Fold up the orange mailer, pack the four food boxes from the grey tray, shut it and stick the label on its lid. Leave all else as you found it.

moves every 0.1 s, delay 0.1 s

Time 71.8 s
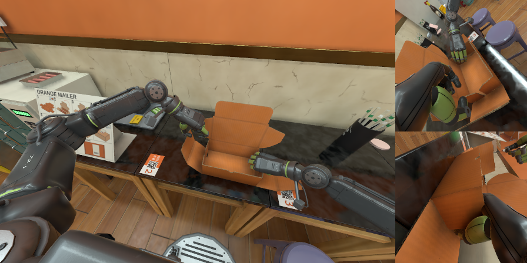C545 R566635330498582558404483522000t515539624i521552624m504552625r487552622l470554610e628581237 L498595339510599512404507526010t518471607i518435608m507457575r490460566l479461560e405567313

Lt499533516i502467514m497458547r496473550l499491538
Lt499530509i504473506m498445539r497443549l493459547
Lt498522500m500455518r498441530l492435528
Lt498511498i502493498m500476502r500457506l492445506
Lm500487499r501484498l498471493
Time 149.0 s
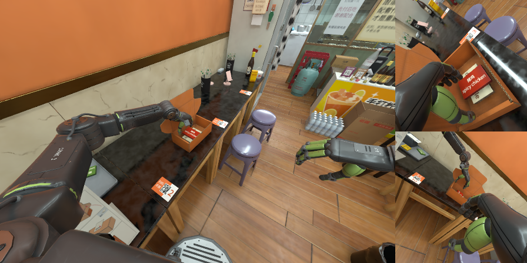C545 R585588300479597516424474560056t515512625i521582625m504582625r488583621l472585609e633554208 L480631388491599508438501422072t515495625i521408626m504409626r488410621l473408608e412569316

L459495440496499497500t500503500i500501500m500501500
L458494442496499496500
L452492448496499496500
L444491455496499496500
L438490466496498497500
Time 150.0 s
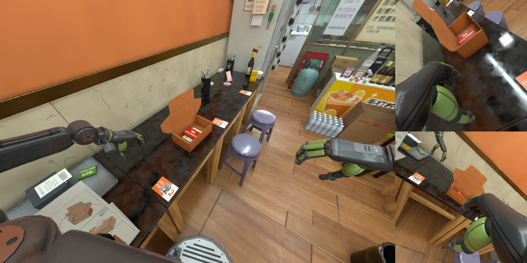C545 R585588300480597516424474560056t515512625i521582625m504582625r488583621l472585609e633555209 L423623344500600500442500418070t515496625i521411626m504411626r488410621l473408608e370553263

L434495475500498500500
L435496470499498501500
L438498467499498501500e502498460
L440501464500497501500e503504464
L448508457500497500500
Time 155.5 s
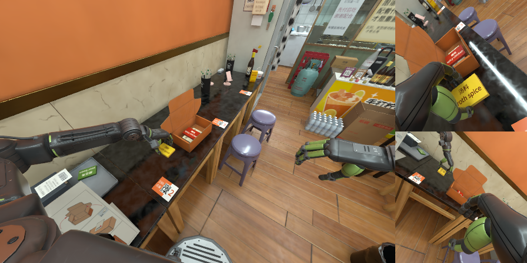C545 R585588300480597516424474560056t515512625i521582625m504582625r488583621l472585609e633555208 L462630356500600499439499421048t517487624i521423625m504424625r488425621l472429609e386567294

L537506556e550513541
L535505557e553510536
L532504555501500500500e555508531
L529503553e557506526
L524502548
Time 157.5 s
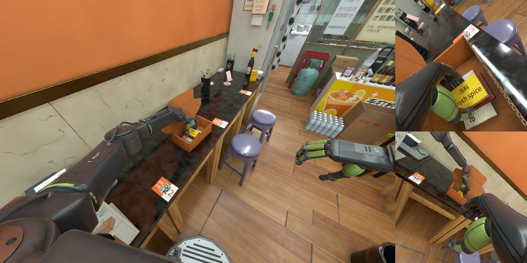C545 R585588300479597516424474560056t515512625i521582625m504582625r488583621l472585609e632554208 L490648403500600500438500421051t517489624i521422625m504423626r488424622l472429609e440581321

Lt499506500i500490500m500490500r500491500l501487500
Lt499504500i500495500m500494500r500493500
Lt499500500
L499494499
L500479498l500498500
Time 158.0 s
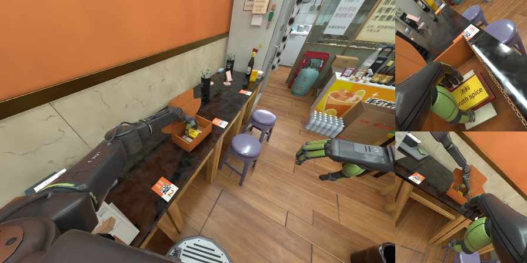C545 R585588300479597516424474560056t515512625i521582625m504582625r488583621l472585609e632554208 L490648403500600500438500421065t516494624i521414625m504414626r488414622l473414609e440581321

L497466493t499503500i500497500m500497500r500496500l500496500e478481503
L489464480
L482469468i500497500m500497500l500498500
L475478458t500501500l499498499
L468486449
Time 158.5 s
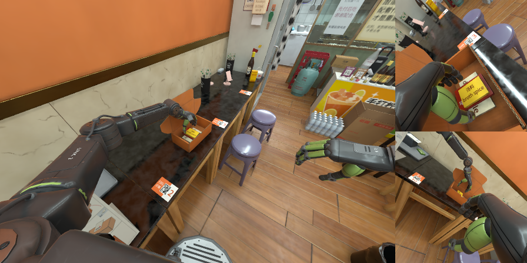C545 R585588300479597516424474560056t515512625i521582625m504582625r488583621l472585609e632554208 L487634396500600500438500421070t515496624i521411625m504411626r487410622l473410609e423573320

L464494443499499500500
L463495442499498499500e447491466
L463495444499496499500e451487463
L462494445499495500500
L456493450499492500500
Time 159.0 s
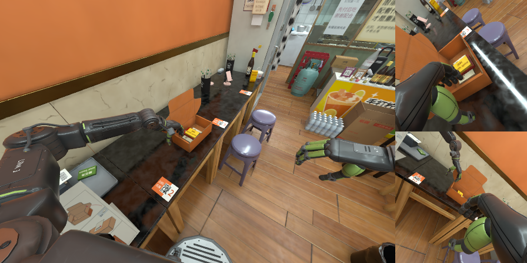C545 R585588300479597516424474560056t515512625i521582625m504582625r488583621l472585609e633554208 L469629367500600501441501419071t515496624i521410625m504410626r487410622l473412609e393568303

L449491458499488500500
L442491468499486500500
L437491478498484500500
L434491485499482500500
L435491489499481501500
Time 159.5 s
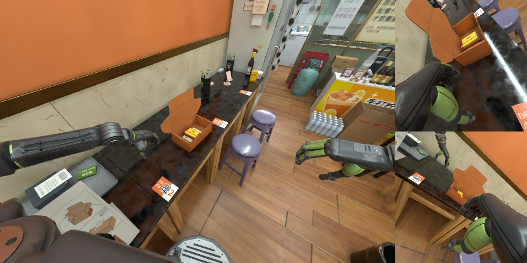C545 R585588300480597516424474559056t515512625i521582625m504582625r488583621l472585609e633555209 L441625347500600500461501408071t515496624i521410625m504410626r487410622l473412609e374559276

L435493492499481501500
L434497493500481502500
L434501493500481503500
L434505494499481503500e498493477
L434508495499481503500e499497483
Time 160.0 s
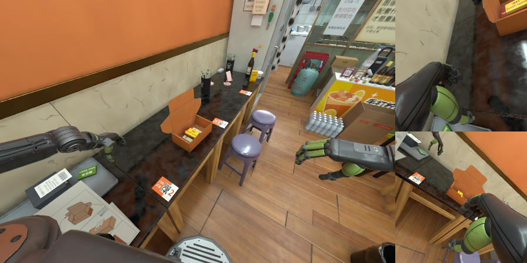C545 R585588300480597516424474560056t515512625i521582625m504582625r488583621l472585609e633555209 L405623342498600500496500400071t515496624i521410625m504410626r487410622l473412609e369549255

L435510495499481504500e499498487
L436511495499482504500
L436511495500482504500
L445510495500484504500
L460506497500488504500
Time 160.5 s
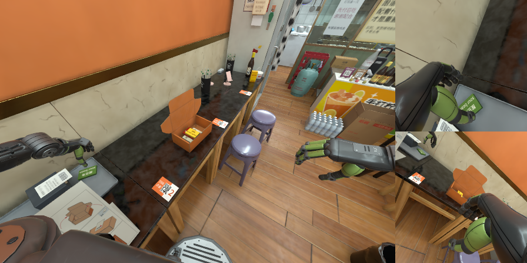C545 R585588300480597516424474560056t515512625i521582625m504582625r488583621l472585609e633555209 L369629339493600497531499405071t515496624i521410625m504410626r487410622l473412609e369548249

L478503499500493502500
L492500499500497501500
hold
L501499500
hold
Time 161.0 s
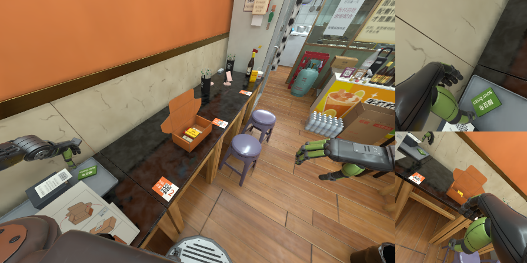C545 R585588300480597516424474560056t515512625i521582625m504582625r488583621l472585609e633555209 L357631338491599496543500410071t515496624i521410625m504410626r487410622l473412609e369548250

L501508499
L502522498
L502531497
L502533497
L501534498
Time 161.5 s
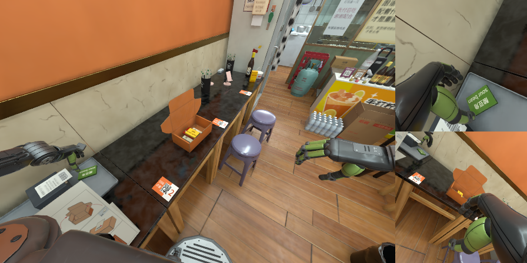C545 R585588300480597516424474560056t515512625i521582625m504582625r488583621l472585609e633555209 L358639338491599496543500410071t515496624i521410625m504410626r487410622l473412609e369550254

L501537499
L501532499
L501523499t500499500i500501500m500501500r500501500l500498499
L500512499t500488500i500512500m500512500r500512500l500509500
hold
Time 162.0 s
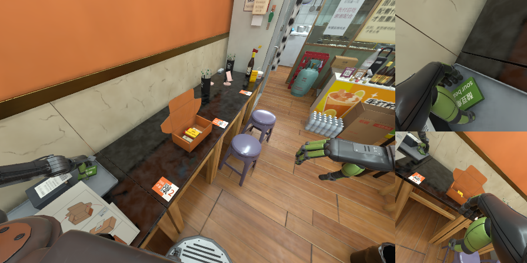C545 R585588300480597516424474560056t515512625i521582625m504582625r488583621l472585609e633555209 L358657337491599496543500410071t515496624i521411625m504410626r487410622l473412610e371555263

Lt500489500i500512500m500512500r500512500
Lt500490500i500512500m500513500r500512500l499507499
L501502499t500502500i500512500m500500499r500511500l499509500
Lt500500499i500500499m500501499r500501500l500503500
Lt500484498i500503499m500502498r500501499
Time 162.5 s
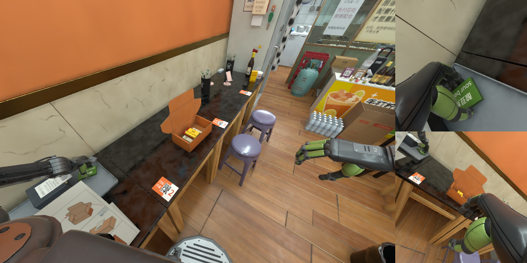C545 R585588300480597516424474560056t515512625i521582625m504582625r488583621l472585609e633555209 L358657338490599497543501410052t515491625i521423626m504423626r487427622l472428610e370556264

Lt501470495i500508498m500507498r500499499
Lt502465493i500514498m501509498r501504499
Lt501468493i500515498m501510498r501504499
L500497499t501467492i500518497m501513497l500502500
L500491499
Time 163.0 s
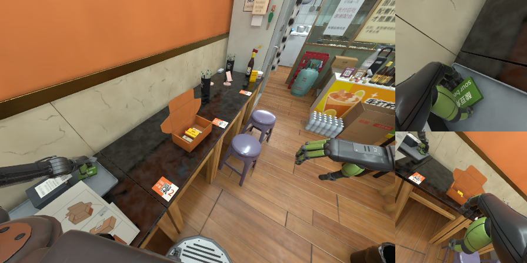C545 R585588300480597516424474560056t515512625i521582625m504582625r488583621l472585609e633555209 L358657338490599496543501410049t516486624i521421625m504422625r487424622l473425610e370556264

L500478500
L500464501
L507451500500501500500e497487474
L518442501500504499500e498487470
L535446503500510498500e499490475
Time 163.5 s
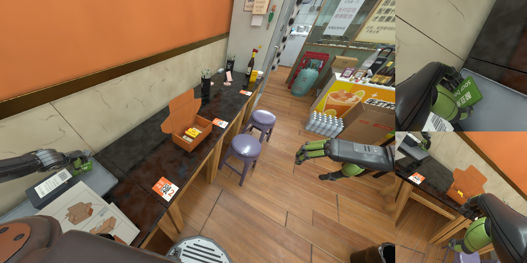C545 R585588300480597516424474560056t515512625i521582625m504582625r488583621l472585609e633555209 L359643337491599496542500409049t516486624i521422625m504422626r488427621l473427610e369551255

L552460504500515497500e500494487
L563475506500518496500e500498498
L568486506500519496500e500502506
L570491507501520496500e500505512
L570494506501520496500
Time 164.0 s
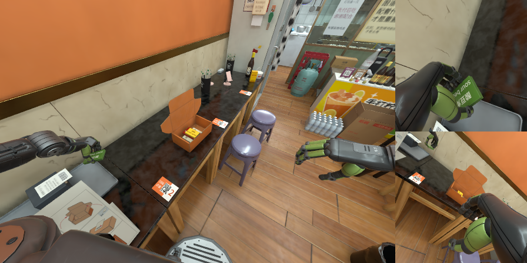C545 R585588300480597516424474560056t515512625i521582625m504582625r488583621l472585609e633555209 L387624340495600498516499401049t516486624i521422625m504422626r488427621l473427610e369548250

L569496507500519496500
L570500507500520497500
L569504508500520498500
L570507509500520499500
L569509512500519500500
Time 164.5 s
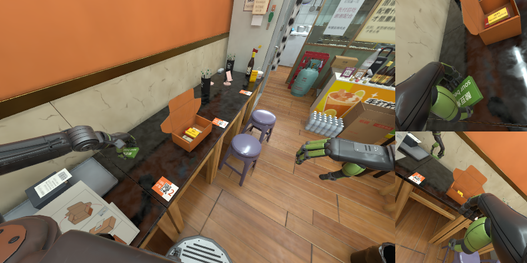C545 R585587300480597516424474560056t515512625i521582625m504582625r488583621l472585609e633555209 L425623344500600500478500402049t516486624i521422625m504422626r488427621l473427610e371554265

L567509516501519501500e524520554
L562509525502517502500
L558508534502515503500
L552508543502513503500
L544506551504509504500e547513547
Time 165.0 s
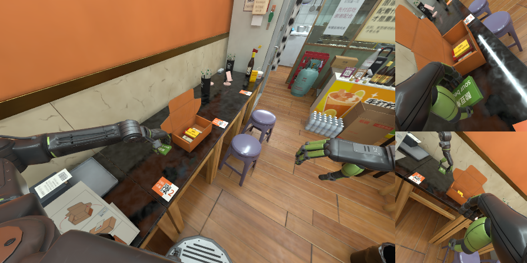C545 R585588300480597516424474560056t515512625i521582625m504582625r488583621l472585609e633555209 L460630356496600501447499415049t516486624i521422625m504422626r488427621l473427610e385566294

L539506556504506503500e550507543
L537506558503504502500
L533505557
L531503556
L526501551
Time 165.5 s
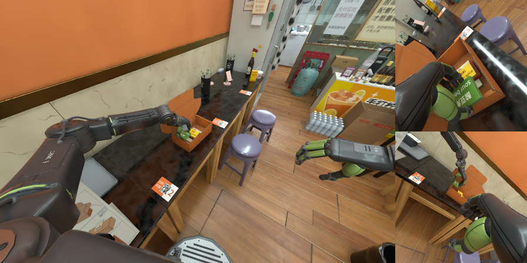C545 R585588300480597516424474560056t515512625i521582625m504582625r488583621l472585609e633554208 L482633386492600505438499422049t516486624i521422625m504422626r488427621l473427610e413571316

L520500540
L510499525
L502498511m500514496r500501501
hold
L497499500501500500500
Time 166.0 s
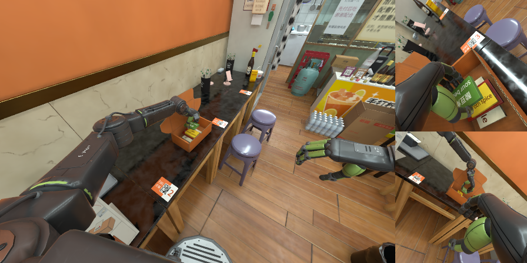C545 R585588300479597516424474560056t515512625i521582625m504582625r488583621l472585609e632554208 L492634403492600506438499422049t516486624i521422625m504422626r488427621l473427610e435573322

Lt501468492r500502500
hold
hold
hold
L497498498
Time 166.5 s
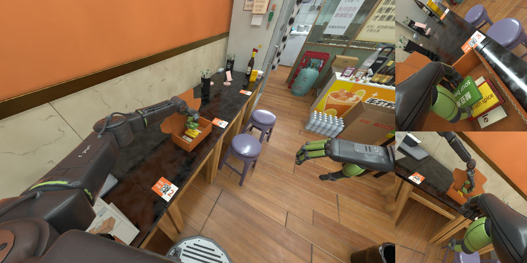C545 R585588300479597516424474560056t515512625i521582625m504582625r488583621l472585609e632554208 L491634404492599506438500422049t516486624i521422625m504422626r488427622l473427610e435573323

hold
hold
L498499499
hold
L499501499
L499515497
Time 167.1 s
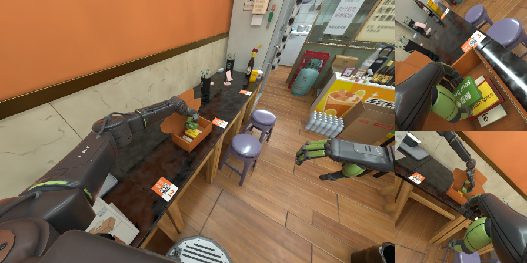C545 R585588300479597516424474560056t515512625i521582625m504582625r488583621l472585609e632554208 L491634404492599506438500422049t516486624i521422625m504422626r488427622l473427610e434573322

L500531494
L500531495
L500519498t500474495i499514498m500512497
L499508499t500490499i500506500m500505499r500501500
Lt500501500i500499500m500499500r500499500l500499500
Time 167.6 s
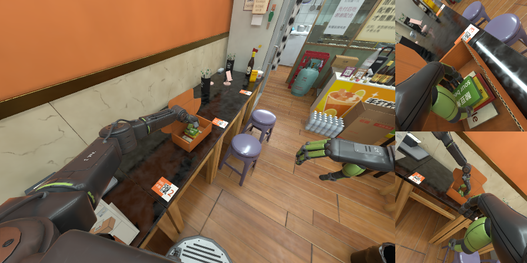C545 R585588300480597516424474560056t515512625i521582625m504582625r488583621l472585609e632554208 L491646402492599506438500422049t516486624i521422625m504422626r488427621l473427610e437579321

Lt500503500i500497500m500497500r500496500l500497500
Lt500504500i500495500m500495500r500494501l500494500
Lt500507500i500491500m500491500r500485501l500488500
Lt500505500i500495500m500494500r500484500
Lt499502500i500498500r500490499
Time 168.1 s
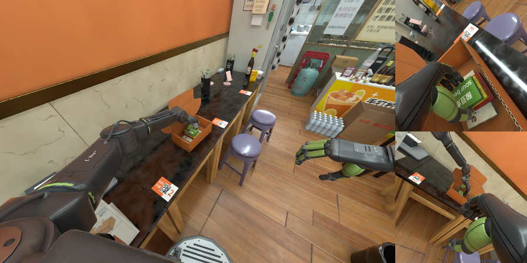C545 R585588300479597516424474560056t515512625i521582625m504582625r488583621l472585609e632554208 L491647403492599507438500422060t516491625i521416626m504417626r488420622l473421610e437580321

L499496498m500500499r500499500l500497500
L499482497t500498500l500497500e494487504
L498467494t500504500i500495500m500495500r500497500l500494499e485480504
L491459482t500507500i500492500m500492500r500493500l500492497
L484459467t500507500
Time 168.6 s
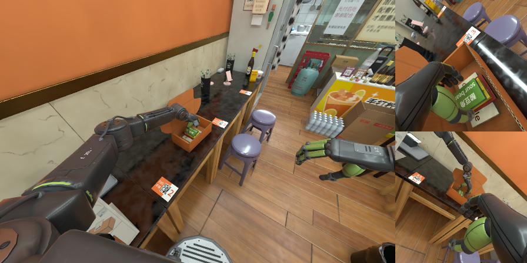C545 R585588300479597516424474560056t515512625i521582625m504582625r488583621l472585609e632554208 L491640401492599507438500422066t515494625i521413626m504413625r488412622l472411609e433575322

L477462456498499496500
L474466448495499491500
L475468449491500483500
L478467453488500476500e448491466
L483466462486499472500
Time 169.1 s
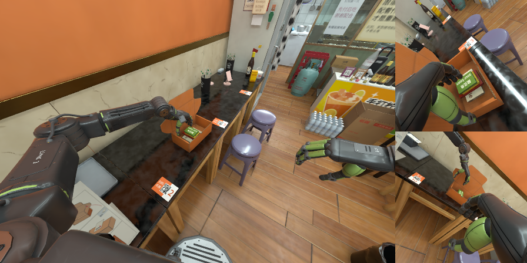C545 R585588300479597516424474560056t515512625i521582625m504582625r488583621l472585609e633554208 L481620378505600501439504421080t515501624i521406626m504406625r488405622l473408608e404567312

L488467470485499471500
L492470475485500470500
L493471478485500470500
L493471479486499470500
L493471479486499470500
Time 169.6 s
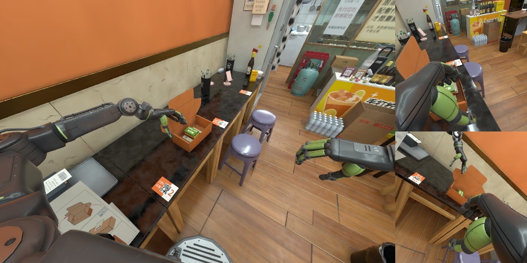C545 R585588300480597516424474560056t515512625i521582625m504582625r488583621l472585609e633555208 L477603361554581477444515418080t515501624i521406626m504406625r488405622l473408608e387567296

L494476482488499475500
L496483488492499481500
L498490494495499489500
hold
L500499499499500499500
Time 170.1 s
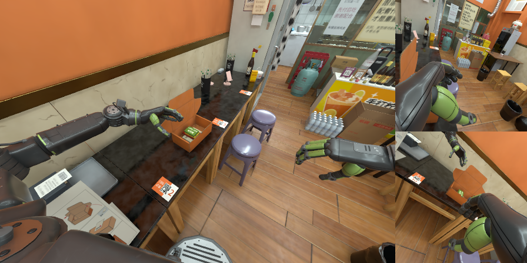C545 R585588300480597516424474560056t515512625i521582625m504582625r488583621l472585609e633555209 L476591353581549467452520414080t515501624i521406626m504406625r488405622l473408608e382570288

hold
hold
B501498503
B504493509
B508487518
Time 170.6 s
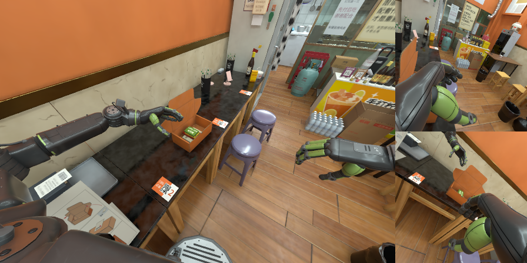C545 R585588300480597516424474560056t515512625i521582625m504582625r488583621l472585609e633555209 L476591352581548466453520414080t515501624i521406626m504406625r488405622l473408608e382570287

B511481527
B515475535
B519469543
B522464550
B525460557
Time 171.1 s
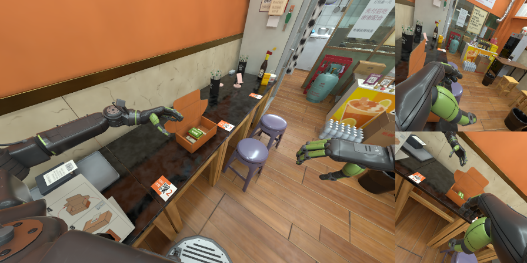C545 R586587300480597516424474560056t515512625i521582625m504582625r488583621l472585609e634555209 L476590353581548466453520414080t515501624i521406626m504406625r488405622l473408608e382570288

B528456563
B531453568
B533450573
B535447577
B536446579
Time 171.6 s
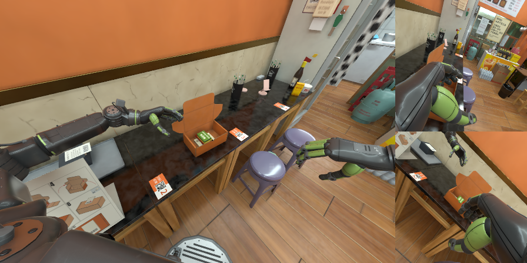C545 R585587300480597516424474559056t515512625i521582625m504582625r488583621l472585609e633555209 L476590353581548466453520414080t515501624i521406626m504406625r488405622l473408608e382570288

B537444581
B537444582
B537444582
B537444581
B536445579
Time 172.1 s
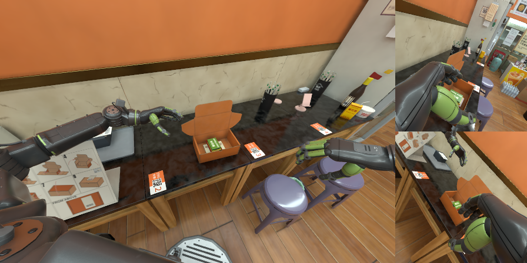C545 R585588300479597516424474559056t515512625i521582625m504582625r488583621l472585609e633555209 L476590353581548466453520414080t515501624i521406626m504406625r488405622l473408608e381570288

B535448576
B533450572
B530453567
B527458561
B525462556
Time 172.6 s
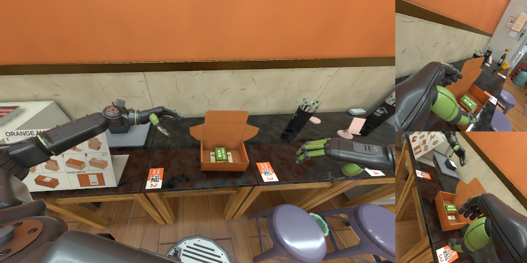C545 R585588300479597516424474560056t515512625i521582625m504582625r488583621l472585609e632555209 L475591352581548466453520414080t515501624i521406626m504406625r488405622l473408608e381570287

B521466549
B517471541
B514476533
B511482525
B507488517
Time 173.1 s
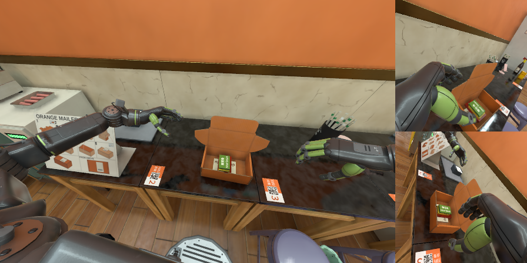C545 R585588300479597516424474560056t515512625i521582625m504582625r488583621l472585609e632554208 L475591352581548466453520414080t515501624i521406626m504406625r488405622l473408608e380570287

B503495508
hold
hold
hold
hold
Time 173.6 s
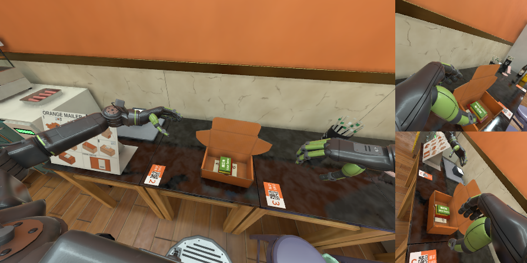C545 R585587300480597516424474559056t515512625i521582625m504582625r488583621l472585609e633554208 L475591352581548466453520414080t515501624i521406626m504406625r488405622l473408608e381570287

hold
hold
hold
hold
R499500499 L499500499
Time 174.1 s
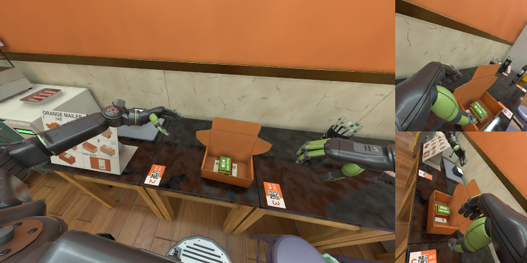C545 R585588300480597516424474560056t515512625i521582625m504582625r488583621l472585609e633555208 L476591352581548466453520414080t515501624i521406626m504406625r488405622l473408608e381570287

R500505499e500506500 L500505499e500506500
R500512499e500514500 L500512499e500514500
R500519499e500520500 L500520499e500520500
R500524499e500521500 L500524499e500523500
R500524499e500521499 L500523499e500523500
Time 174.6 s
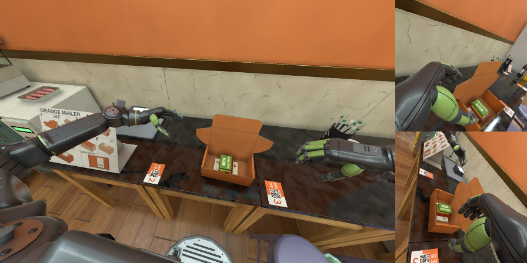C545 R585588300480597516424474560056t515512625i521582625m504582625r488583621l472585609e633555208 L476591352581548466453520414080t515501624i521406626m504406625r488405622l473408608e382571287

R500521499e500521499 L499521499e500521500
R499520499e500521500 L499520499e500520500
R499520499e500521500 L499520499e500521500
R500520499e500521500 L500520499e500521500
R500517499e500521500 L500517499e500520500
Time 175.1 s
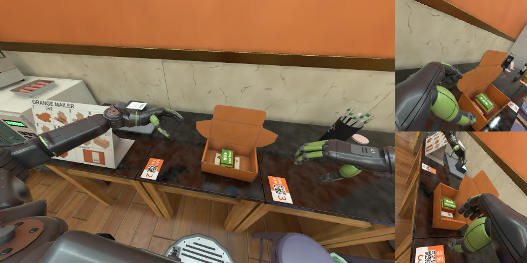C545 R585589300480597516424474560056t515512625i521582625m504582625r488583621l472585609e633555209 L476592353581548466453520414080t515501624i521406626m504406625r488405622l473408608e382571288

R500511499e500519500 L500511499e499516500
hold
hold
hold
hold
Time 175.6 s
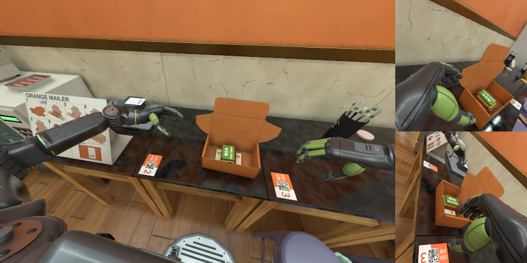C545 R585587300480597516424474560056t515512625i521582625m504582625r488583621l472585609e633554209 L476590352581548466453520414080t515501624i521406626m504406625r488405622l473408608e381570288

L500500500
hold
Le501509498
Le502515497
Le503516497
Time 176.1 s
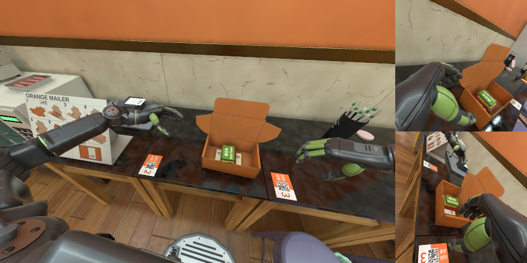C545 R585587300480597516424474560056t515512625i521582625m504582625r488583621l472585609e633555209 L476590353581548466453520414080t515501624i521406626m504406625r488405622l473408608e382572287

Le504517497
Le505519497
Le506520497
L500499499e507521497
Le509523498
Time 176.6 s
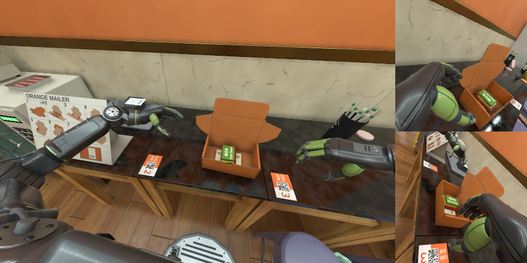C545 R585588300480597516424474560056t515512625i521582625m504582625r488583621l472585609e633555209 L476591353581548466453520414080t515501624i521406626m504406625r488405622l473408608e384582286

Le511525498
Le514526498
Le515525498
hold
hold
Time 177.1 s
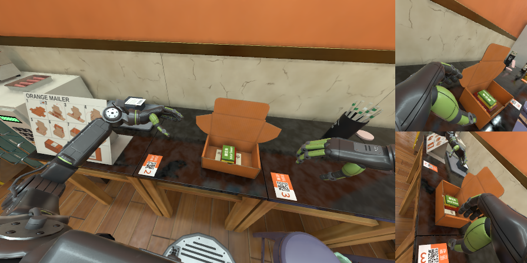C545 R585588300480597516424474560056t515512625i521582625m504582625r488583621l472585609e633555209 L476591353581548467453520414080t515501624i521406626m504406625r488405622l473408608e391595284

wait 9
Re500500500
Re500500499
Re500500499
Re500500500
Re500500500
Re500500500
Re499500500
Re499500500
Re499500500
Re499500500
Re499500500
R501498500e500500500
Re500500499
Re500500499
Re500501499
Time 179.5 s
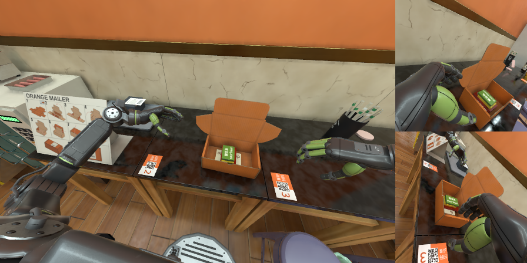C545 R586587301480597516424474560056t515512625i521582625m504582625r488583621l472585609e633555209 L476591353581548466452520414080t515501624i521406626m504406625r488405622l473408608e391595285

Re500501499
Re500500499
Re500500499
Re500500499
Re500500499
Re500500499
Re500500499
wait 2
Rt502501500i500502500
Rt523510500i501512499m500508502r500503501
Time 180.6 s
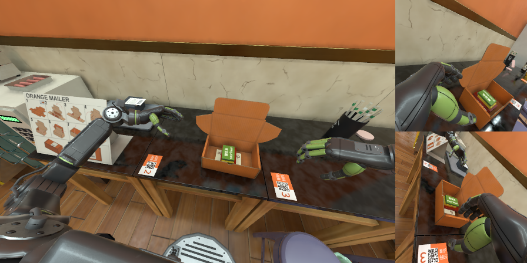C545 R586587301480597516424474560056t515512625i521582625m504582625r488583621l472585609e633555209 L476590353581548466452520414080t515501624i521406626m504406625r488405622l473408608e391595285

Rt547535490i503535492m500527502r499516501l498506498
Rt552558473i504547482m500548493r497539493l494516494
Rt529571457i504543478m500555481r496546485l490531483
Rt496562457i503523484m500538481r496540481l491529481
Rt485538472i502510491m500519487r497524483l494518486
